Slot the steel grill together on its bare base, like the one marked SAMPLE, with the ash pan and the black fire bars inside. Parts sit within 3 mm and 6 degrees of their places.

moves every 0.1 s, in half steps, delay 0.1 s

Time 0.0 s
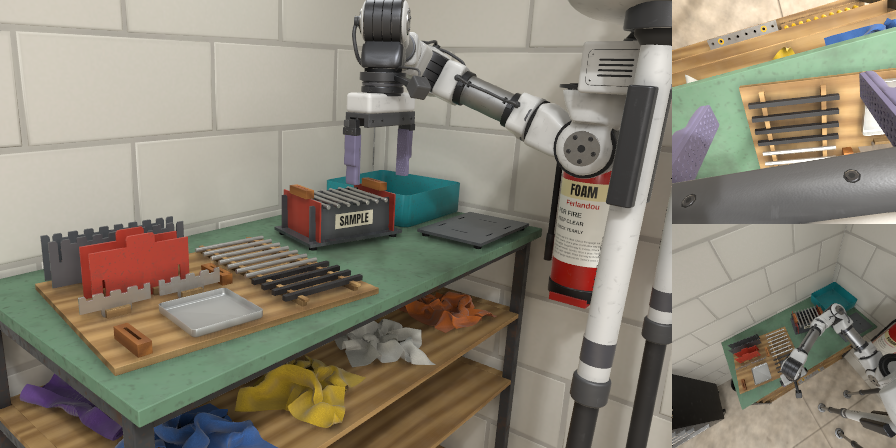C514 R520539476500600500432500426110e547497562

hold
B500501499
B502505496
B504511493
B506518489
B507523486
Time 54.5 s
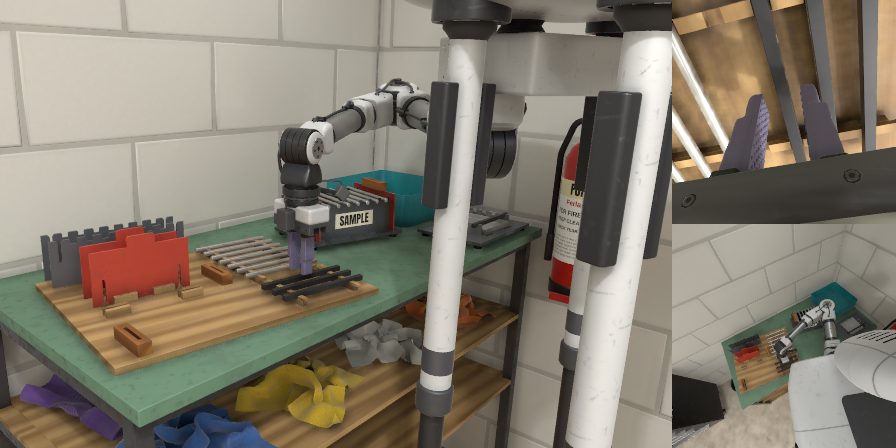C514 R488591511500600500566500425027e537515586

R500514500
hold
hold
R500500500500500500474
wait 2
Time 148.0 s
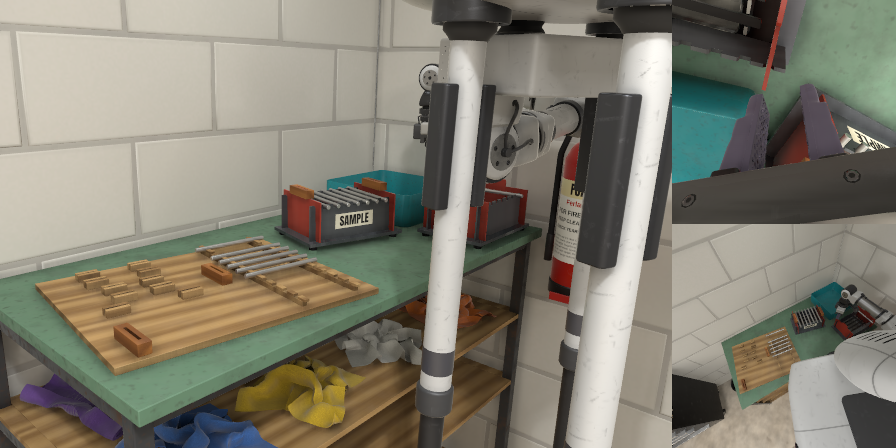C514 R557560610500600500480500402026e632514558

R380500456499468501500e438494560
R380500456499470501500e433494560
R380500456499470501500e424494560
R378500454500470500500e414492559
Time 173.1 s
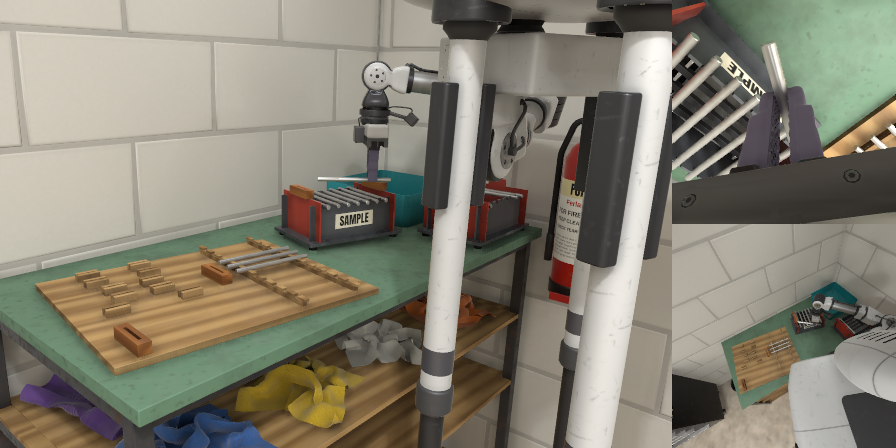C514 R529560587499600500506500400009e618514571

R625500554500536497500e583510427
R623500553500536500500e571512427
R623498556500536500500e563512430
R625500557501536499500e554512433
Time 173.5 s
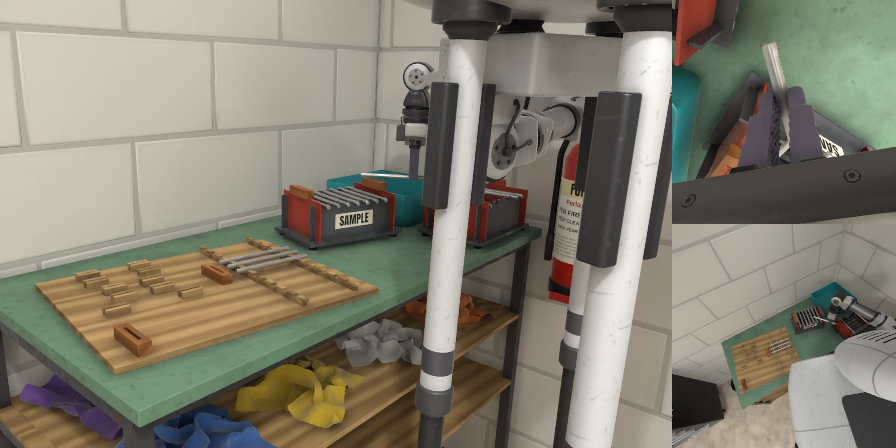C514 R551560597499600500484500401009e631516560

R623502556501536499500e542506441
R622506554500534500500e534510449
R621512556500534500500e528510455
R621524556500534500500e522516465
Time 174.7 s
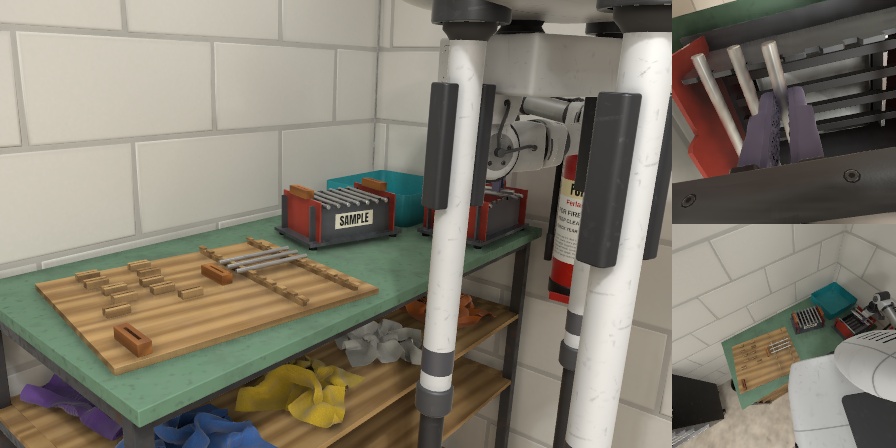C514 R606571622500600500435500424009e645524541

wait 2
R499506499
R499514499
R500518500
R500516500
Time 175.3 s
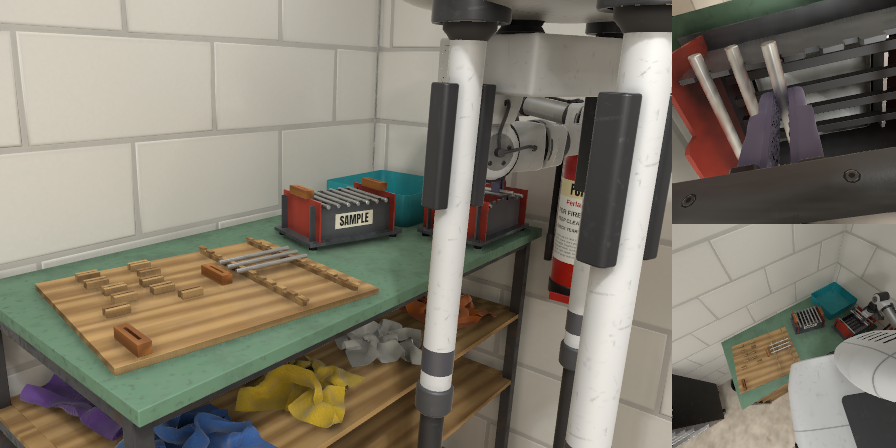C514 R606573622500600500435500424009e645525541

R500514500
R500514500
hold
R500504500
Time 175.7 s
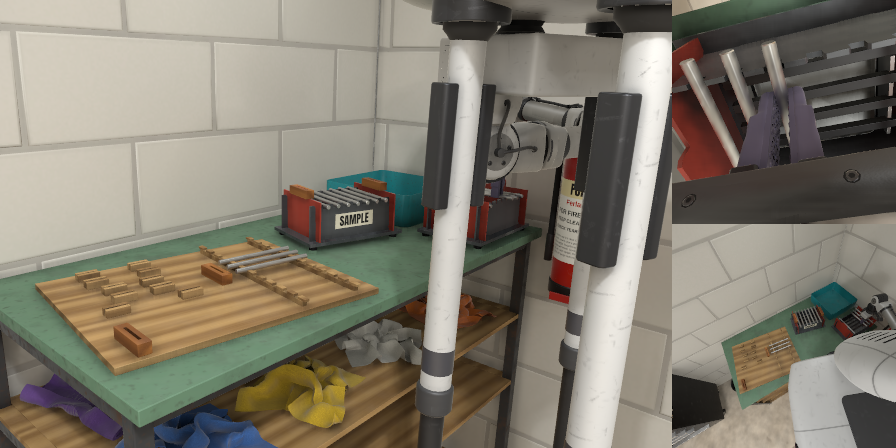C514 R606576622500600500435500424009e645526541

hold
hold
R500502500499500501510
R500502500499500501507
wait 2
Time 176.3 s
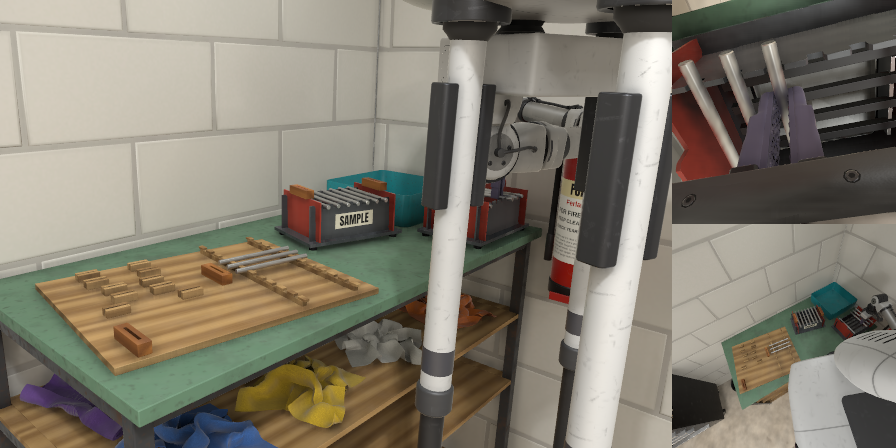C514 R606576622500600500435500424009e645527541

hold
hold
R500486500
R499462499e499476501
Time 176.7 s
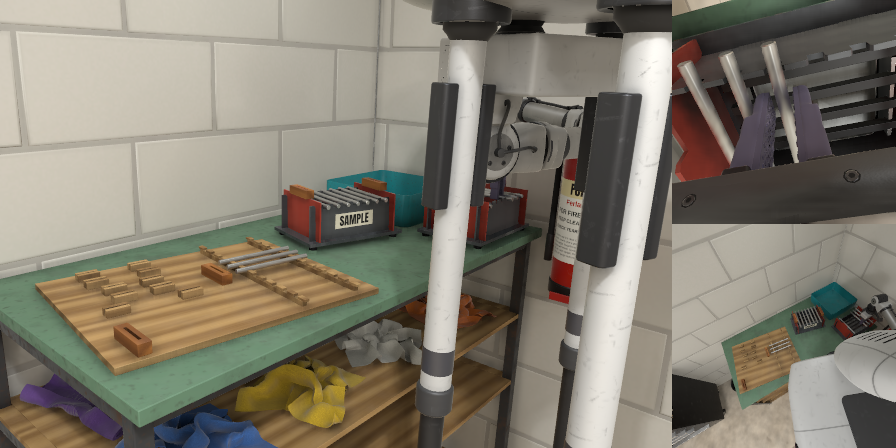C514 R606576622500600500435500424016e645527541

R486446492501496499510e497466503
R460442481501488499500e496468504
R428452468500480500500e496474504
R402462455500472500500e492478512
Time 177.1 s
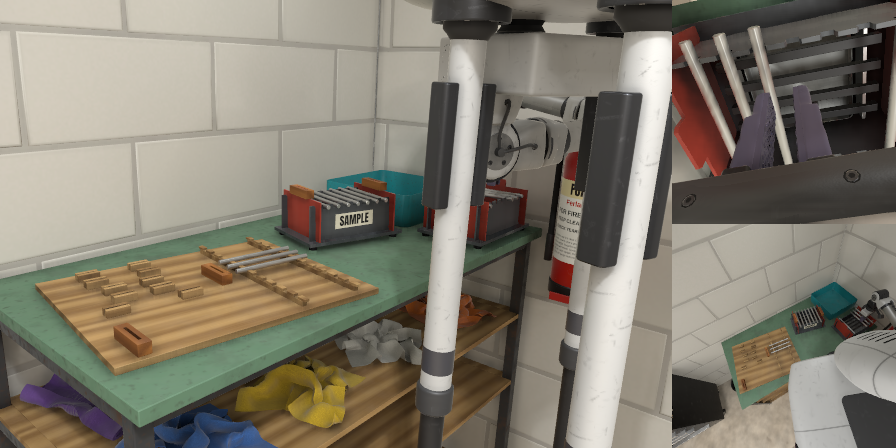C514 R601566620500600500439500421017e644522541

R387474446499466501500e489486520
R381484440499464501500e484496529
R379494439500462500500e480494533
R381504437500462500500e477500539
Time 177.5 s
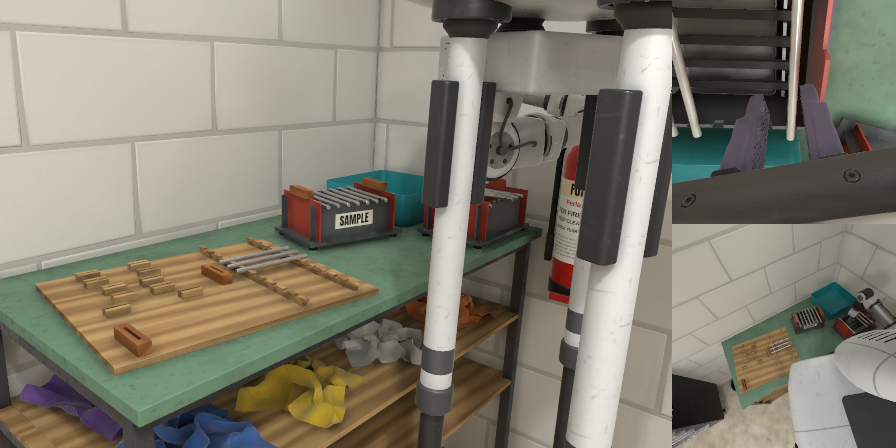C514 R575561607500600500463501407026e641518546

R382508436499464501500e469498548
R383516434499464501500e468504552
R386526431499464501500e455506559
R386528431499464501500e448504564
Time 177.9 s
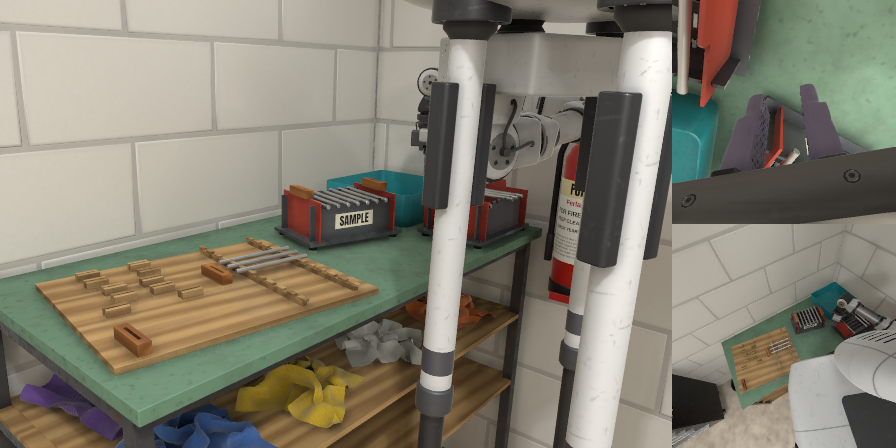C514 R551564593500600500488501401026e634518557

R387526430499464501500
R389526429500464500500
R392526426500464500500e420504573
R390526424499464501500e407500572
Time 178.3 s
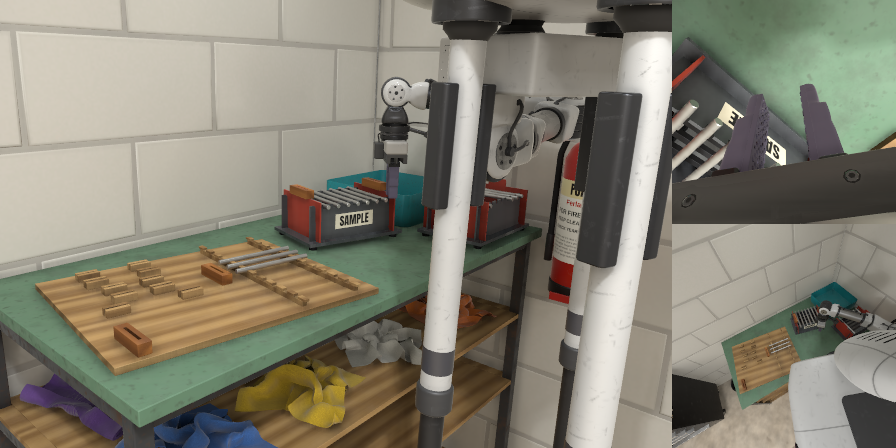C514 R532569580500600500510500401026e624519568

R393526424499464501500e393502570
R393526421499464501500e383504566
R396526418500464500500e370504559
R397526417500464500500e363504550
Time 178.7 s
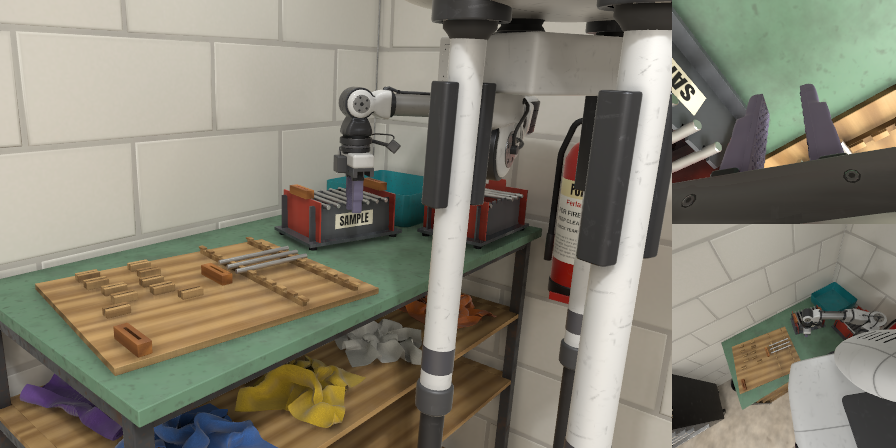C514 R507575561500600500538500408026e595519585

R398524418500464503500e361506537
R398524418500464503500e359510527
R408524422499468501500e367512516
R426520436500472500500e388508505
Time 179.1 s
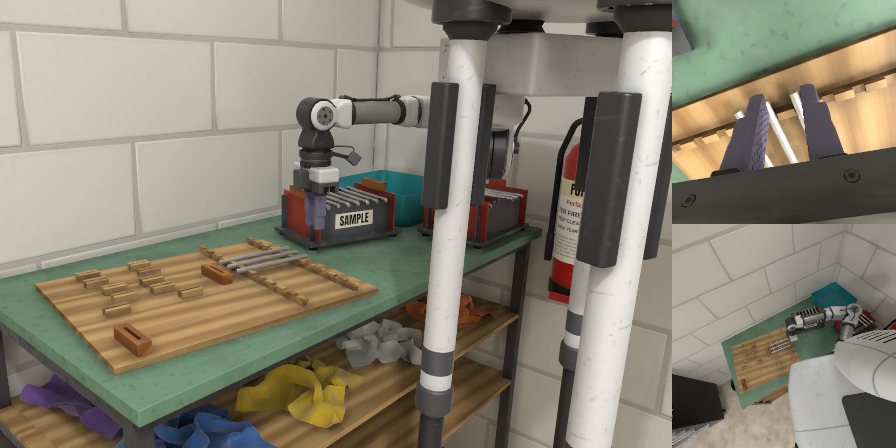C514 R487580544500600500560500420026e566520591

R452512458500482500500
R480504481
R496500496499498501500
hold
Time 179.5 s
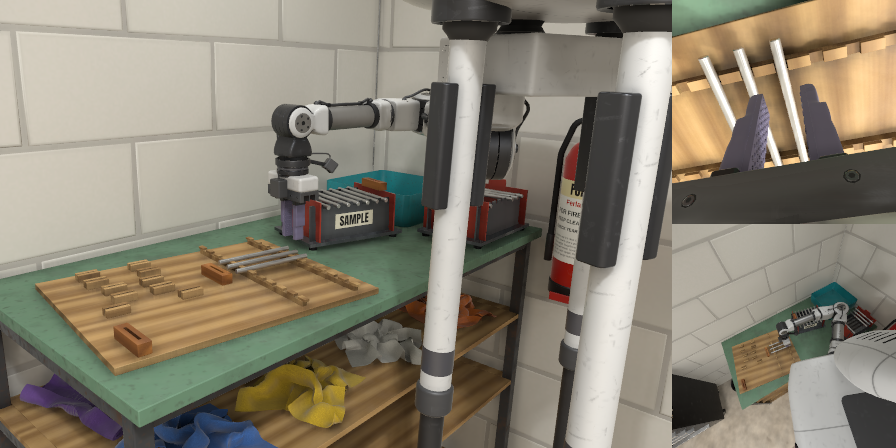C514 R482581538500600500566500425026e556521590

hold
R493518496
R488536492
R490548490
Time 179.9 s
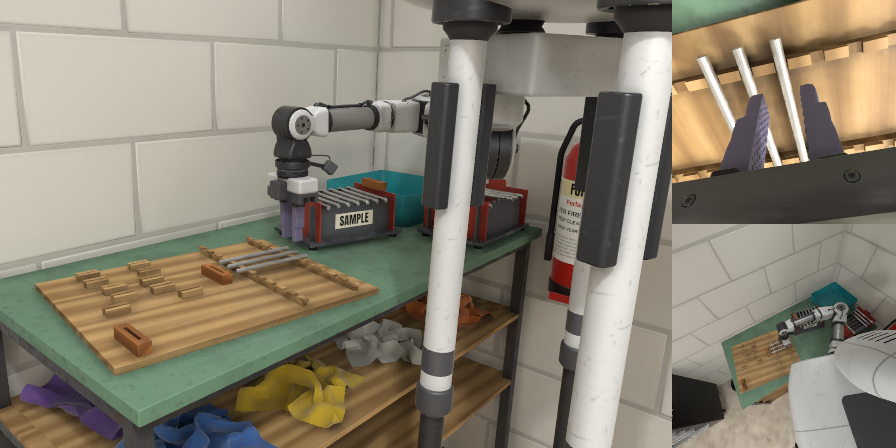C514 R480585538500600500566500425026e555523590

R493548493
R497540497
R499530499
R500516500
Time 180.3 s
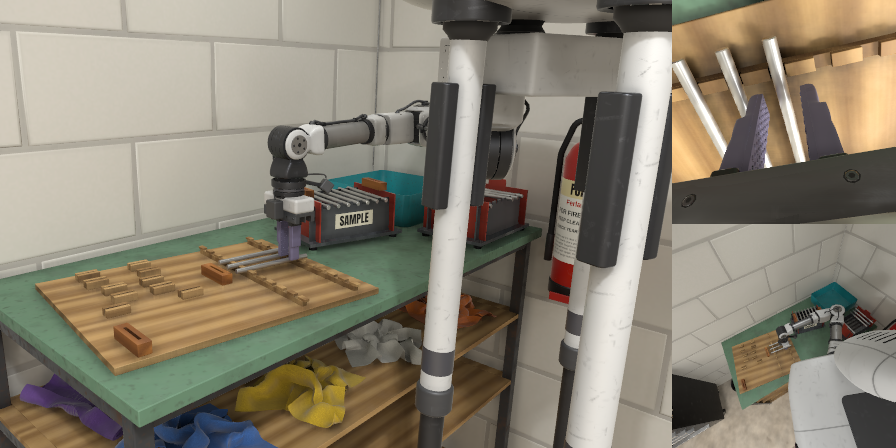C514 R479593537500600500566500425026e553528590

hold
hold
hold
R500500500500500500474
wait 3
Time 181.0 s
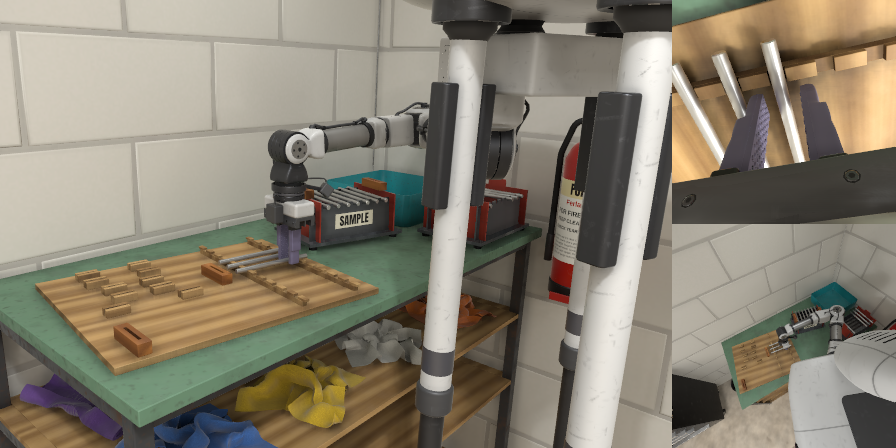C514 R479594537500600500566500425026e553528590

hold
hold
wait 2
R500488500e499488499
R500470500e501476501
